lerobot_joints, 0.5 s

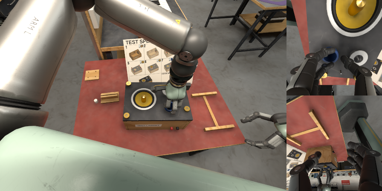R joints 111 91 -119 113 -73 30 -73, 362 -371 964, -6 57 -82, -99 -11 -1, 70, tips 0 -45 145, 23 44 147, 0 43 147, -23 43 147. L joints 110 4 -110 107 -66 14 29, 419 -42 971, 0 0 -100, 96 28 0, 57, tips 0 26 145, 23 -6 146, 0 -49 146, -23 -6 146. Torso joints 760. Base. Camera 118 13 1473, 52 12 -85, 23 -97 0
{"right_j1.pos": 111.5, "right_j2.pos": 91.3, "right_j3.pos": -119.1, "right_j4.pos": 112.6, "right_j5.pos": -73.1, "right_j6.pos": 30.1, "right_j7.pos": -73.0, "right_grip.pos": 56, "right_thumb_x.pos": 0.0, "right_thumb_y.pos": -44.7, "right_thumb_z.pos": 144.9, "right_index_x.pos": 23.0, "right_index_y.pos": 43.6, "right_index_z.pos": 146.5, "right_middle_x.pos": 0.0, "right_middle_y.pos": 43.2, "right_middle_z.pos": 146.8, "right_ring_x.pos": -23.0, "right_ring_y.pos": 43.2, "right_ring_z.pos": 146.6, "left_j1.pos": 109.6, "left_j2.pos": 3.6, "left_j3.pos": -110.1, "left_j4.pos": 106.8, "left_j5.pos": -66.4, "left_j6.pos": 13.5, "left_j7.pos": 28.8, "left_grip.pos": 46, "left_thumb_x.pos": 0.0, "left_thumb_y.pos": 26.3, "left_thumb_z.pos": 144.9, "left_index_x.pos": 23.0, "left_index_y.pos": -6.2, "left_index_z.pos": 145.6, "left_middle_x.pos": 0.0, "left_middle_y.pos": -48.8, "left_middle_z.pos": 146.4, "left_ring_x.pos": -23.0, "left_ring_y.pos": -6.2, "left_ring_z.pos": 145.6, "t1.pos": 760.3, "forward.pos": 0.0, "left.pos": 0.0, "turn_left.pos": 0.0}

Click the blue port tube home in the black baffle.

{"right_j1.pos": 111.5, "right_j2.pos": 91.0, "right_j3.pos": -119.1, "right_j4.pos": 112.3, "right_j5.pos": -73.1, "right_j6.pos": 30.2, "right_j7.pos": -73.0, "right_grip.pos": 56, "right_thumb_x.pos": 0.0, "right_thumb_y.pos": -44.6, "right_thumb_z.pos": 145.4, "right_index_x.pos": 23.0, "right_index_y.pos": 43.2, "right_index_z.pos": 146.5, "right_middle_x.pos": 0.0, "right_middle_y.pos": 43.3, "right_middle_z.pos": 146.8, "right_ring_x.pos": -23.0, "right_ring_y.pos": 43.7, "right_ring_z.pos": 146.6, "left_j1.pos": 108.5, "left_j2.pos": 3.1, "left_j3.pos": -111.1, "left_j4.pos": 106.1, "left_j5.pos": -66.0, "left_j6.pos": 12.4, "left_j7.pos": 28.5, "left_grip.pos": 46, "left_thumb_x.pos": 0.0, "left_thumb_y.pos": 25.9, "left_thumb_z.pos": 144.6, "left_index_x.pos": 23.0, "left_index_y.pos": -9.7, "left_index_z.pos": 146.7, "left_middle_x.pos": 0.0, "left_middle_y.pos": -48.8, "left_middle_z.pos": 146.3, "left_ring_x.pos": -23.0, "left_ring_y.pos": -10.0, "left_ring_z.pos": 146.7, "t1.pos": 759.4, "forward.pos": 0.0, "left.pos": -0.1, "turn_left.pos": 0.0}
